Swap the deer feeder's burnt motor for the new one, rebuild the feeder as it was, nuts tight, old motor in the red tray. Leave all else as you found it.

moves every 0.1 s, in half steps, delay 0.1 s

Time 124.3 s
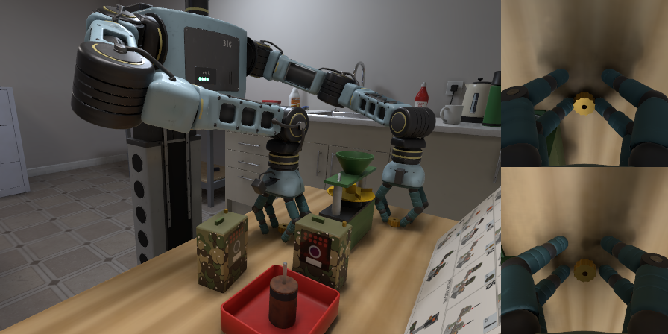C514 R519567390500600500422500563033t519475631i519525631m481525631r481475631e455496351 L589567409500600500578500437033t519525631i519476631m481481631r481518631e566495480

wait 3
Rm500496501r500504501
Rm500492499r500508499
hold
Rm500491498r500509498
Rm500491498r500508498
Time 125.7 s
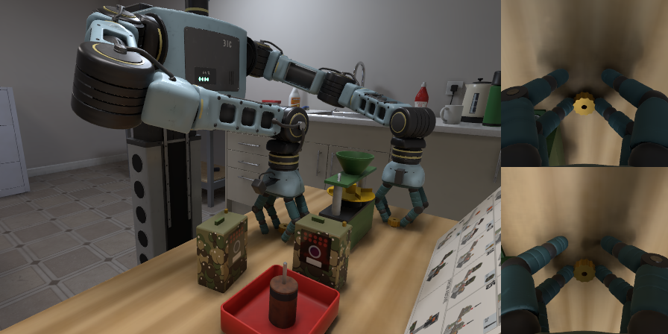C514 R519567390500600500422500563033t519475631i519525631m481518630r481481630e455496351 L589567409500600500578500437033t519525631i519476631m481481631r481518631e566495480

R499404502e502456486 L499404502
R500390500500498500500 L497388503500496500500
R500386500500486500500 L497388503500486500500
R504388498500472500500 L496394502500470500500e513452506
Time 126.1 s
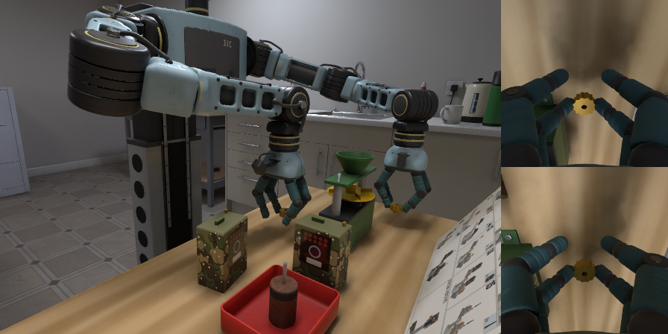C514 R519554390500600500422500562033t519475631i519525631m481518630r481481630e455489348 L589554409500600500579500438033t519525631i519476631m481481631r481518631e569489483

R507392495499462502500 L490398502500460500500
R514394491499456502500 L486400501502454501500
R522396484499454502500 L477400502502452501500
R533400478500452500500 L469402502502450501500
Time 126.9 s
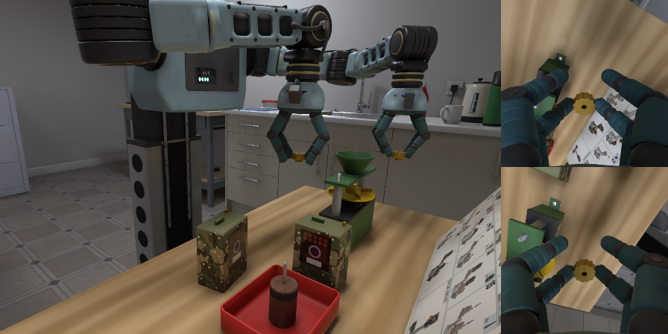C514 R527524384500600500402500522033t519475631i519525631m481518630r481481630e461477349 L581524409501600500598499480033t519525631i519476631m481481631r481518631e571478485

R581472443500454500500 L411468502500450503500
R580492442498454499500 L408490502500450503500
R565518453498452499500e540498524 L425518501500450503500
R545540467498456499500e525504517 L448538502500454503500
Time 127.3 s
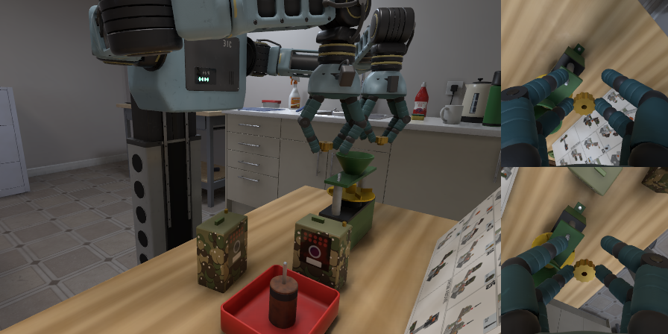C514 R539519376499600501400499498033t519475631i519525631m481518630r481481630e468475353 L569519409501600500600499506033t519525631i519476631m481481631r481518631e571479484

R524544481498466499500e515510510 L470542501502466501500
R509538492 L486536501
R503524497 L493522502500492500500
R500512500500498497500
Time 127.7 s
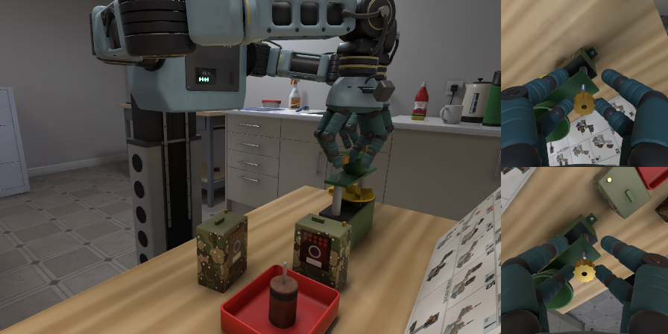C514 R544525372499600500402499480033t519475631i519525631m481518630r481481630e470476354 L564525409500600500597500523033t519525631i519476631m481481631r481518631e571482484

hold
hold
hold
R496502502 L499502502
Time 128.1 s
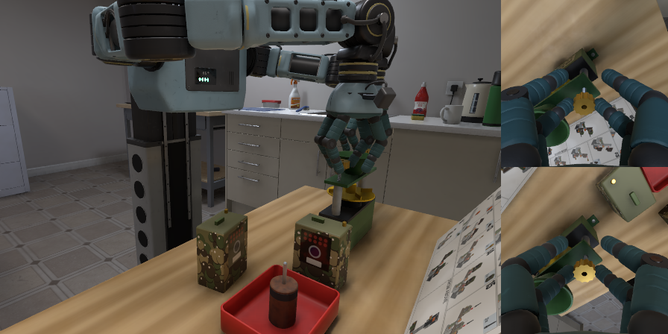C514 R544527372500600500402500480033t519475631i519525631m481518630r481481630e470476354 L564526409500600500597500524033t519525631i519476631m481481631r481518631e571482484

R496506502 L499506502
R495514503 L499514502e500500500
R496520502 L499520502
L499518502
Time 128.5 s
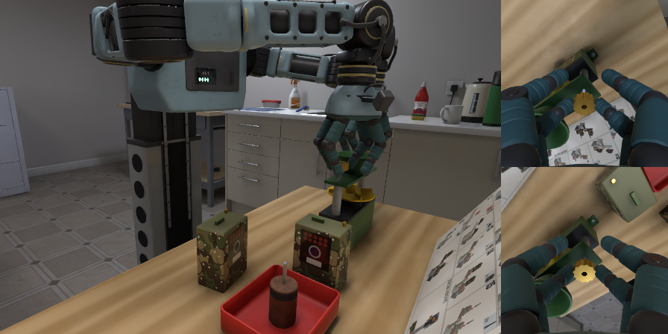C514 R544528372500600500402500480033t519475631i519525631m481518630r481481630e470477354 L564528409500600500597500524033t519525631i519476631m481481631r481518631e571482485

R497510500
hold
hold
hold
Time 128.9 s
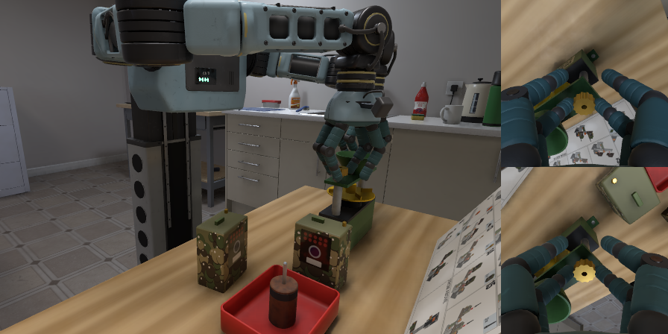C514 R544530372500600500402500480033t519475631i519525631m481518630r481481630e469478353 L564530409500600500597500524033t519525631i519476631m481481631r481518631e571483485

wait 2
R499504502 L497504500
R499508502 L497508500
R499510502
L499504502
hold
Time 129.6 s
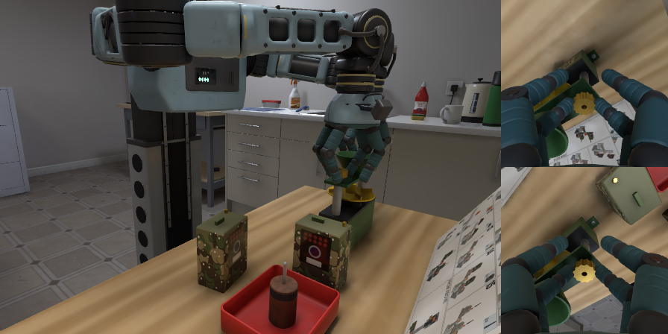C514 R544531372500600500402500480033t519475631i519525631m481518630r481481630e469478354 L564531409500600500597500524033t519525631i519476631m481482631r481518631e571483485

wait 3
L499502502
hold
hold
R494500500500522500500 L503500500500522500500
R492500501500546500500 L507500501500546500500
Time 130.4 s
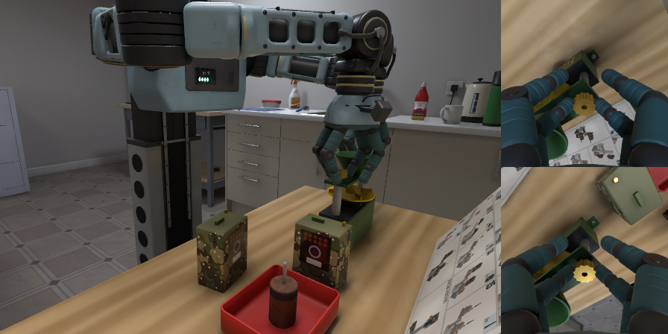C514 R544531372500600500402500481033t519475631i519525631m481518630r481482630e469479354 L564531409500600500597500522033t519525631i519476631m481482630r481518630e571483485

R486498501500578500500 L513500501500580500500
R482498503500602500500 L517500499500606500500
R481498507500618500500 L517500496500624500500
R481500507500618500500e490502494 L517500493500624500500
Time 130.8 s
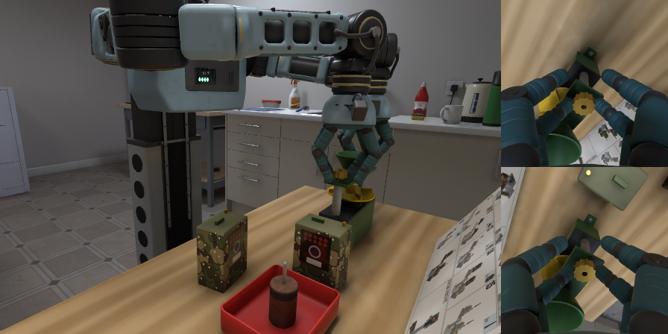C514 R542531373500600500404500528033t519475631i519525631m481518630r481481630e467480352 L566531409500600500597500475033t519525631i519476631m481481630r481518630e571483485

R485498508500590500500 L512500495500594500500
hold
L501500498498524499500
hold
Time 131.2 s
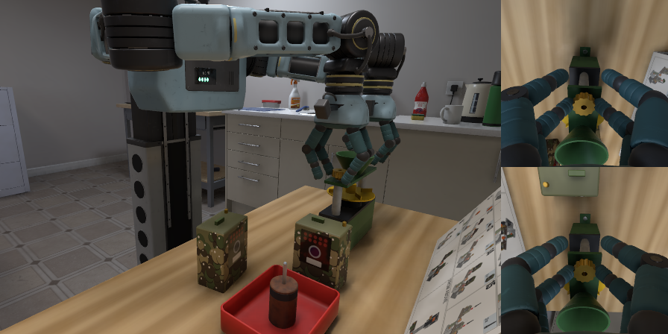C514 R540531373501600500421500562033t519475631i519525631m481518630r481481630e466480352 L568531408499600500579501439033t519525631i519476631m481481630r481518630e571482484

hold
hold
R499500502500504500500m500494498r500506498 L499500502501504498500m500507498r500494498
R500500500m500498499r500502499 L496500502m500502499r500498499
R514500499t500502500i500498500m500499500r500501500 L483500504t500498500i500502500m500501500r500499500
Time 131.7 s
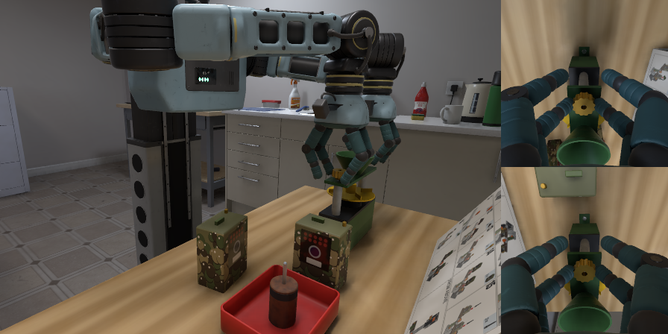C514 R540531373500600500422500563033t519475631i519525631m481519630r481481630e466480352 L568531408500600500578500437033t519525631i519476631m481481630r481518630e571482484

R530500497500498500500m500499500r500501500 L466500505500498500500r500499500
R545500497 L452500506e500498500
R544500501 L453502502
R506500524m500490498 L491502479r500490498
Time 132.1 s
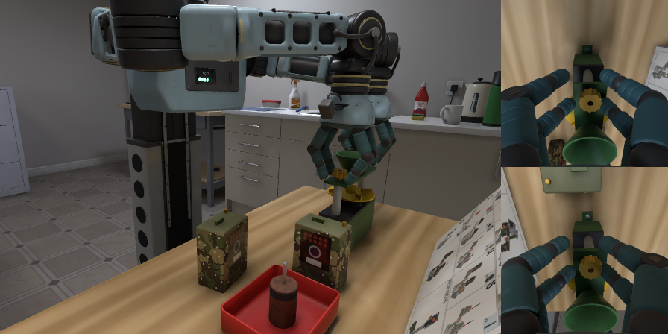C514 R544531373500600501422499563030t519477631i519523631m481528632r481482630e471479355 L564531408501600499578499437030t519523631i519477631m481482630r481528632e571482484

R462500541m500486497 L533502459r500485497
R447500531m500487497 L548500470r500485496
R454500507m500498499r500496500 L539498494m500496500r500497499
R463498484m500504501r500496501 L531498519r500504500
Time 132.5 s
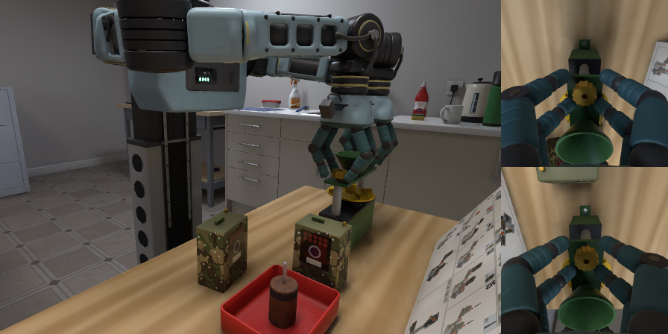C514 R541531377501600500422501563029t519477631i519523631m481516630r481481630e468480353 L567531404499600500578501437030t519523631i519477631m481481631r481516629e570481480

R463500476m500506501r500498500 L535500530m500498500r500507501
R455500479 L544500525r500505501
R455500485r500507499 L542500518m500507499
R491500471r500511498 L505498531m500510498
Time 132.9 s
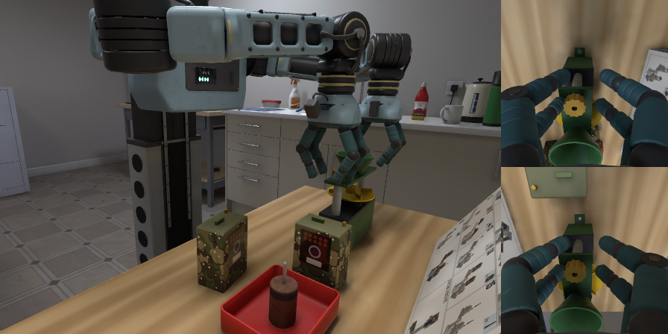C514 R536531374501600500422501563029t519477631i519523631m481521630r481469632e462480349 L572532407500600500578500437030t519523631i519477631m481469632r481521630e571481484

R534500458r500513498 L463498545m500513498
R549500468r500512497 L448498535m500512497
R541500496m500501500r500503499 L457500510m500504499r500501500
R531498519r500498500 L465500485m500498500
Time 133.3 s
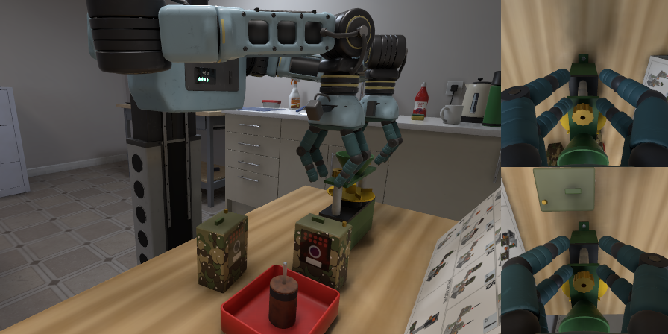C514 R539531369500600501422499563029t519477631i519523631m481522630r481481630e465480351 L569531412500600500578499437030t519523631i519477631m481480630r481521630e572482489

R532498528r500496501 L464500474m500496501
R543498521m500497500 L453500478m500497501r500498500
R542500516m500494500 L454500486e494496476
R505500531m500490499e510492506 L491500474r500491499
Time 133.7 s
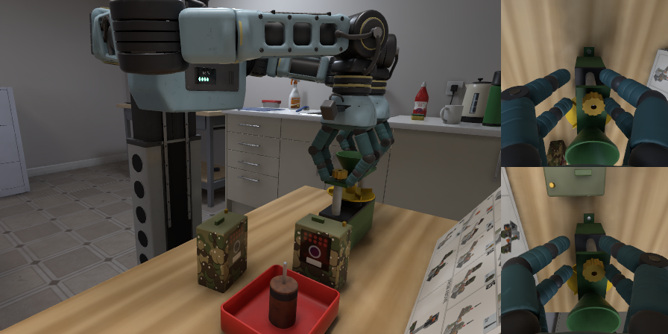C514 R544531372500600501422499562029t519477631i519523631m481532632r481478630e471480355 L564531409500600500578500438030t519523631i519477631m481478631r481531632e571482485

R462500547m500487498e484498488 L534500458r500488498
R447498533m500487498 L549498468r500488498
R454498507m500496499 L539498492r500496499
R463500484m500501500 L530498518r500501500
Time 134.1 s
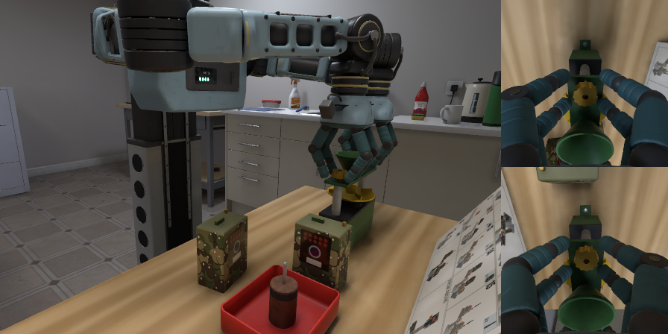C514 R541531377501600500422501563029t519477631i519523631m481520631r481477631e467480352 L567532404500600500578501437030t519523631i519477631m481477631r481520630e570481480

R463500476m500503500 L533500529r500503501
R455500482 L544500525
R455500485m500502500r500507499 L544500520m500506499
R492500469r500511499 L505500531m500510499
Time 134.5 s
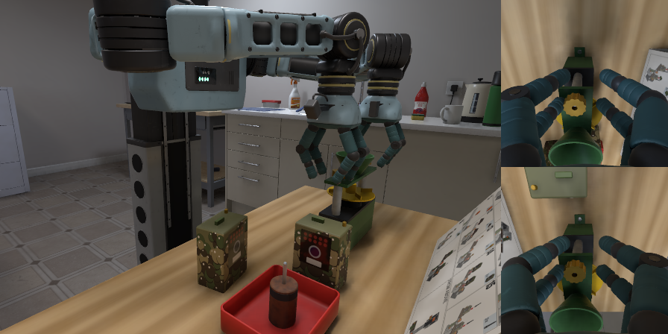C514 R536531374501600500422501563029t519477631i519523631m481522631r481468632e462480349 L572532407500600500578500437030t519523631i519477631m481469632r481522631e571481484

R534500455r500514498 L463498545m500512498
R549500468r500512498 L448498535m500512498
R541498496r500503499 L458498511m500504499
R531498519r500498500 L465500485m500499500
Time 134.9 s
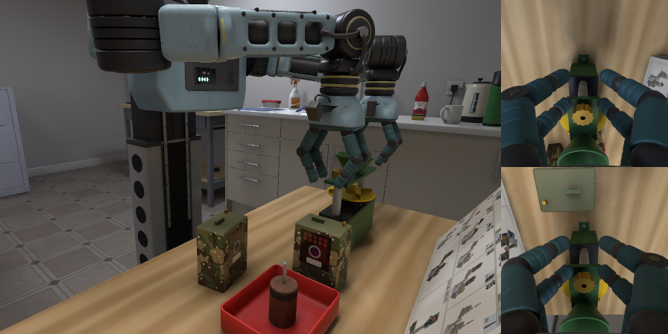C514 R539532369500600501422499563029t519477631i519523631m481523631r481481630e465480351 L569532412500600500578499437030t519523631i519477631m481480630r481523631e572482489

R532498528r500496501 L464500474m500497501
R541500523m500497500 L453500478
R542500518m500494499 L454500486r500494499
R505500531m500490499 L491500474m500499500r500491498
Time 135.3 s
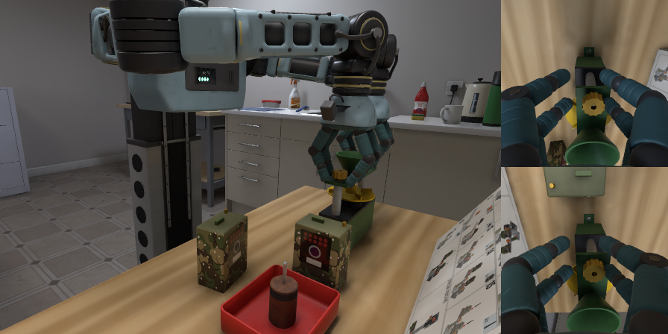C514 R544532372500600501422499562029t519477631i519523631m481532632r481478631e471480355 L564532409500600500578500438030t519523631i519477631m481478631r481531632e571482485

R463498545m500487498e484498488 L534500458r500488498
R447498533m500488498 L547500467r500488497
R454498507m500497499 L539498492r500496499
R463500484m500501500 L531498516r500501500
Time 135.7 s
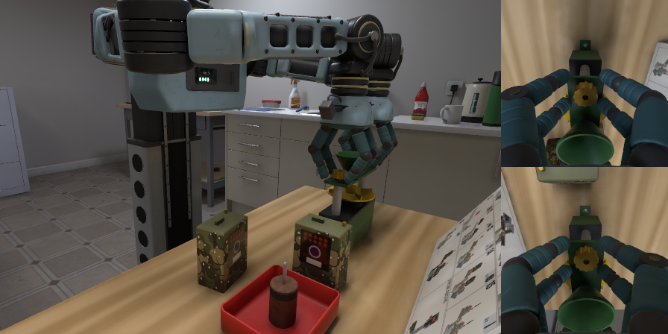C514 R541531377501600500422501563029t519477631i519523631m481520630r481477631e467480352 L567532404499600501578501437030t519523631i519477631m481477631r481520630e569482480

R464500477m500503501 L533498529r500503501e510490525
R455500482 L544500525e508490518
R455500485r500507499 L542500518m500507499
R491500471r500511498 L505500531m500510498
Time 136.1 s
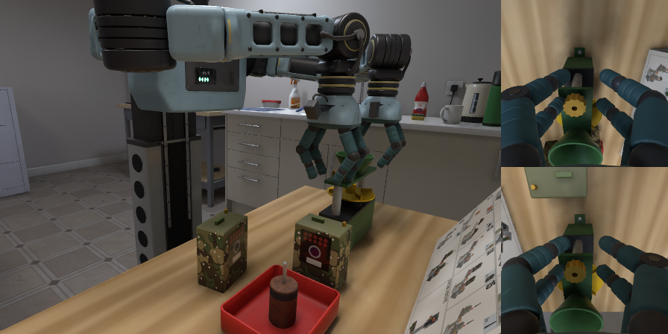C514 R536531374501600500422501563029t519477631i519523631m481522631r481468632e462480349 L572532407500600500578500437030t519523631i519477631m481469632r481522631e571481484

R534500455r500514497 L463498545m500512498
R549500468r500512497 L448500535m500512498
R541500496r500503499 L458500511m500504499
R531500519r500498501 L466500487m500499500
